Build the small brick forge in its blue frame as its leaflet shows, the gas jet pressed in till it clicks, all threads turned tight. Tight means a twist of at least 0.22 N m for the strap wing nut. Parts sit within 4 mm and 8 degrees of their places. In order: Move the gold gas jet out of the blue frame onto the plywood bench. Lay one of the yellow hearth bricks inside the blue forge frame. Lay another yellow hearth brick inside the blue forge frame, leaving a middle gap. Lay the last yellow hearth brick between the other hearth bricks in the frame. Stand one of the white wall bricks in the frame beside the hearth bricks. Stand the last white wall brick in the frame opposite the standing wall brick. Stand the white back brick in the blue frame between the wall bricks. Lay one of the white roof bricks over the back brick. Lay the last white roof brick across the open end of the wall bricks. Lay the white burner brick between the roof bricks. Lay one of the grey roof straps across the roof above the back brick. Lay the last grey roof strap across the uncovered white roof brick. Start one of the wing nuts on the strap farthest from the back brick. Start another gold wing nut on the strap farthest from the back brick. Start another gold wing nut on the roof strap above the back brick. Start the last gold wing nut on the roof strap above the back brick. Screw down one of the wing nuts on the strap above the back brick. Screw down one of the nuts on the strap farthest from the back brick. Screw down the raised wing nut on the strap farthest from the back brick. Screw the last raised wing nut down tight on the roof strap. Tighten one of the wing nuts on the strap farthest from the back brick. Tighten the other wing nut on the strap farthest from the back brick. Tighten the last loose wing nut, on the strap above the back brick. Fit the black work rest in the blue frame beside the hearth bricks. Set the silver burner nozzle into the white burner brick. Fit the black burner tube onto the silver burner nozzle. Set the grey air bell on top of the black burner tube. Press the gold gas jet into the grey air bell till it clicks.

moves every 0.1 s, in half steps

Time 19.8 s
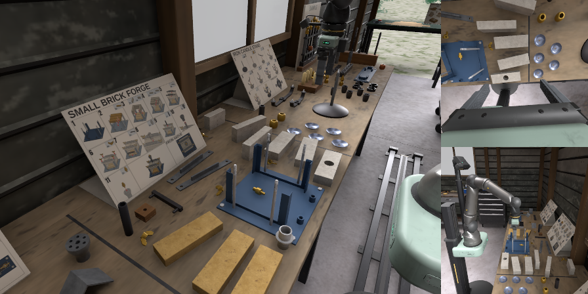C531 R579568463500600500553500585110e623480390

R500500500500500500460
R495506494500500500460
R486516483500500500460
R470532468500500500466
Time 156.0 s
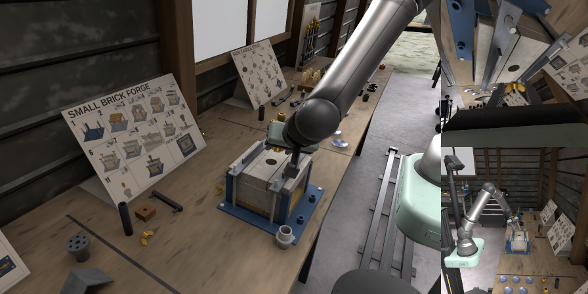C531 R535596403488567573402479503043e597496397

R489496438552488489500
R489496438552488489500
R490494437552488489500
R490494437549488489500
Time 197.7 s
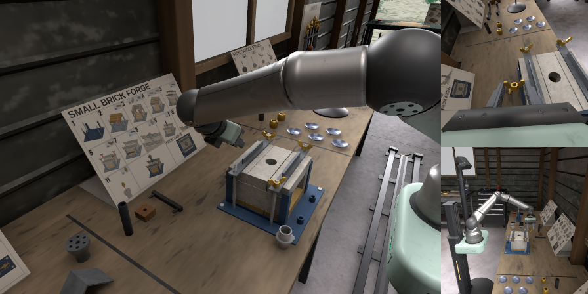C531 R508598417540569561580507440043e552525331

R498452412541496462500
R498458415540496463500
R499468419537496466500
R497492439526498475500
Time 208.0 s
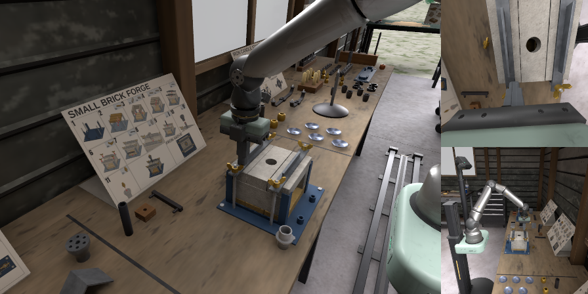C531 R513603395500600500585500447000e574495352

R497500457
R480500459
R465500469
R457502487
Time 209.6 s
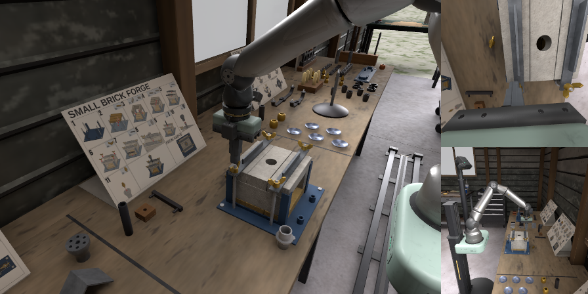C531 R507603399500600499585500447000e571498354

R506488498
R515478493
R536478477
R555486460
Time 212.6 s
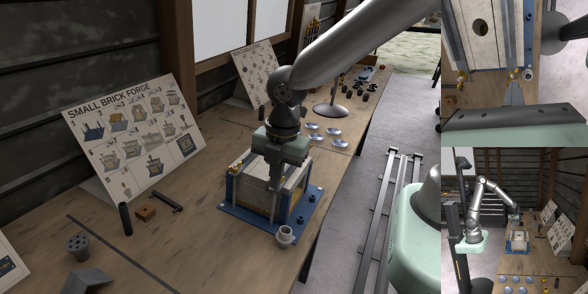C531 R529602373500600500585500447000e593486346

R480500541
R501500544
R520500538
R535500525
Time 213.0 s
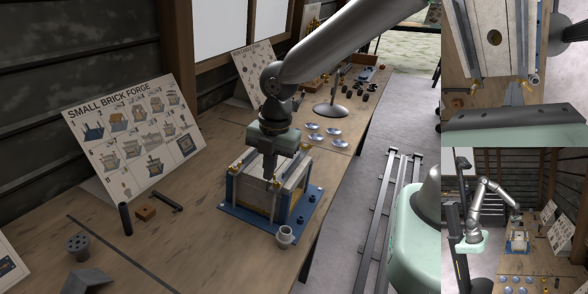C531 R527602381500600500585500447000e590487349

R543502510
R542502490
R536500474
R521500460
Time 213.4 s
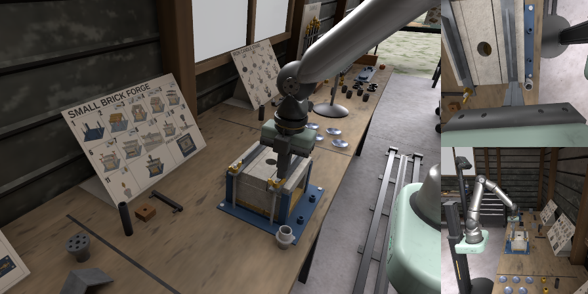C531 R536602381499600500585501447000e597483351

R503500458
R483500462
R468500469
R459500486
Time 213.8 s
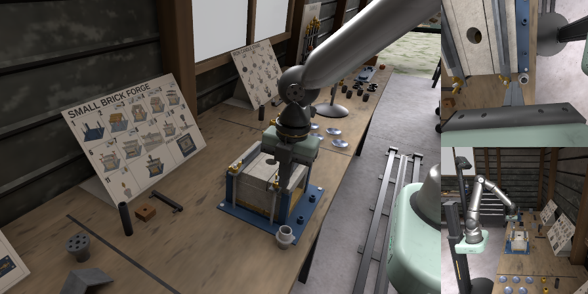C531 R534602374500600500585500447000e597484348

R456500504
R464500523
R473502536
R495500544
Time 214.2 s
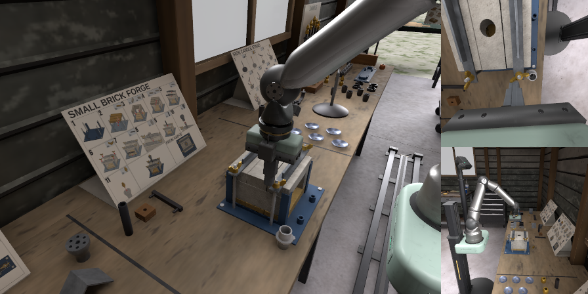C531 R526602377500600500585500448000e590487347

R513500542
R530500532
R540500519
R543500497
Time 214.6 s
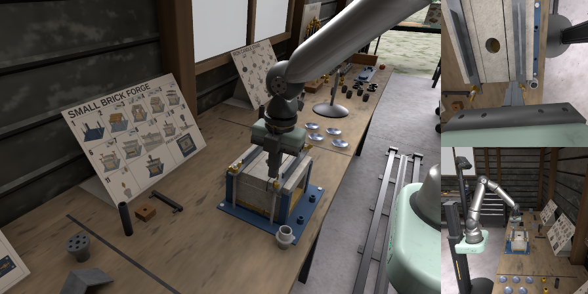C531 R530602383499600500585500447000e593485351

R538500480
R528500465
R510500457e515496484
R490502458e499504477
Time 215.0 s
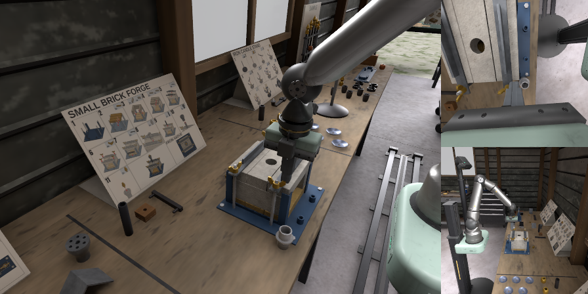C531 R536602377499600500585501447000e599483350

R474502464
R460500479
R456500498
R460500518
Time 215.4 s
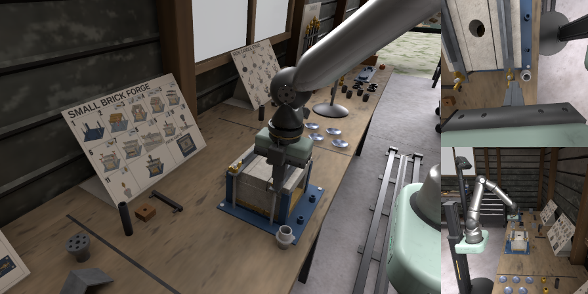C531 R530602373500600500585500447000e594486346

R469500532
R488500542
R505500543
R523500536
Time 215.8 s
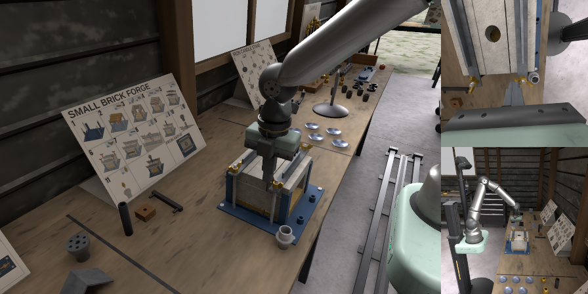C531 R526602380500600500585500447000e589487348

R538500525
R544500505
R541502486
R533502471
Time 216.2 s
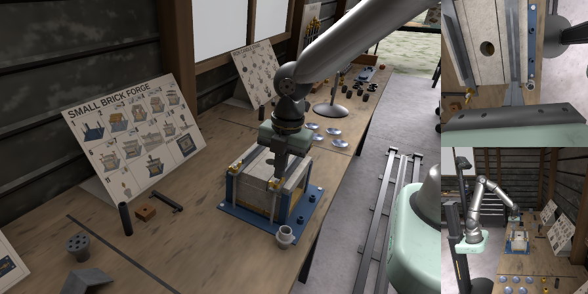C531 R533603383499600500585501447000e595484351

R519500460
R496500459
R479500460
R465500472
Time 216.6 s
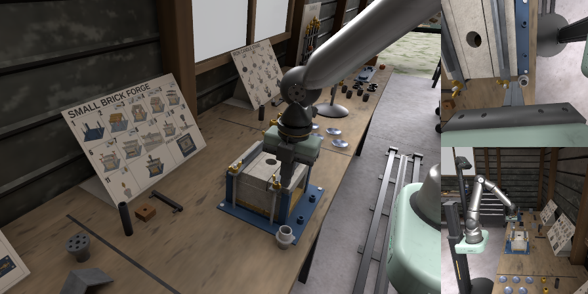C531 R535603374500600500585500447000e598484349

R457500490
R459500511
R465500527
R480500535
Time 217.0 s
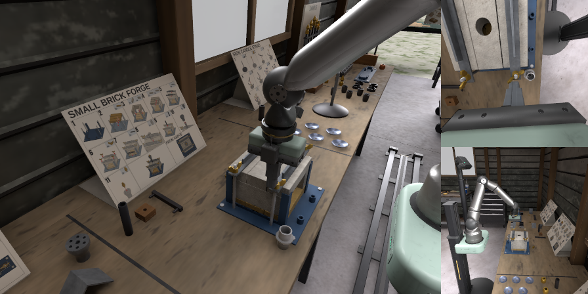C531 R527603375500600500585500447000e591487347

R496500538
R506500529
R510500523
hold
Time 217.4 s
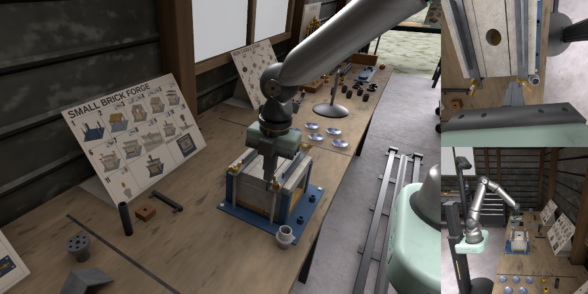C531 R527603381500600500585500447000e590487349

R504500505
hold
hold
R500486500
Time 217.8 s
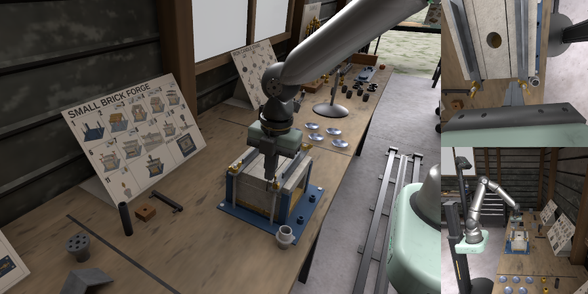C531 R527603382499600500585500447000e590487349

R501470502
R504466505
R510472512
R529484536
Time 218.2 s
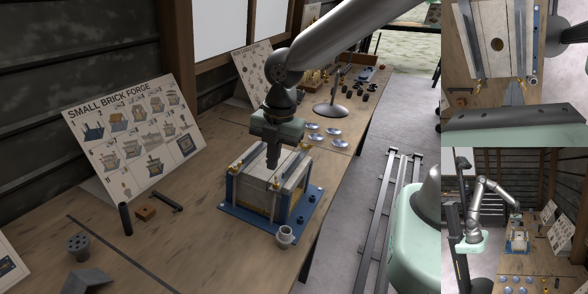C531 R529596384499600500585500448000e595484351

R548492559
R560498575
R564502580
R566506583e515494524
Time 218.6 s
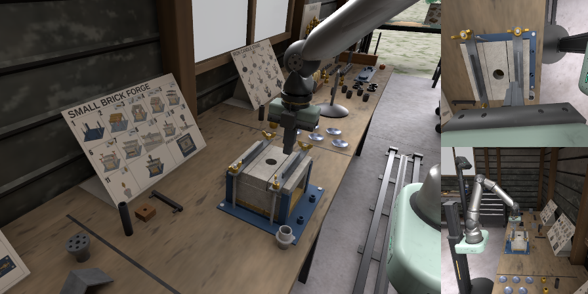C531 R543596401499600500585500447000e601482359

R568506582
R566506580
R564506580
R551506565
